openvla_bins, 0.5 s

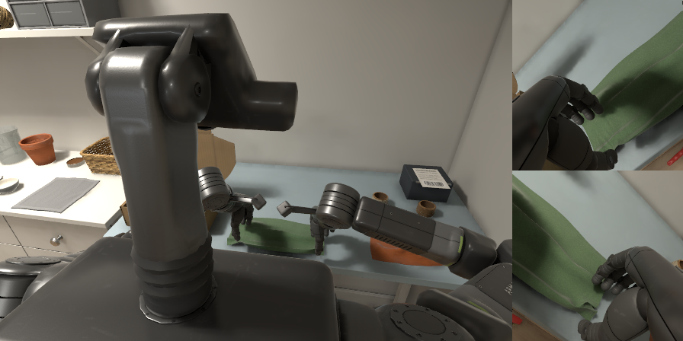R 158 183 730, 3 86 50, 9 -50 86, 48, tips 15 15 124, 21 79 125, 4 78 125, -13 79 122, -27 81 109. L -37 156 763, 4 86 50, -35 49 -80, 48, tips 15 -15 125, 21 -78 125, 4 -78 126, -13 -79 122, -28 -81 109. Base. Camera 567, -4 -86 -50

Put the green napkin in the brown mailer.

134 103 120 132 124 126 128 128 128 128 128 128 128 128 128 128 128 128 128 128 128 128 150 116 124 132 211 178 128 128 128 128 128 128 128 128 128 128 128 128 128 128 128 128 128 128 128
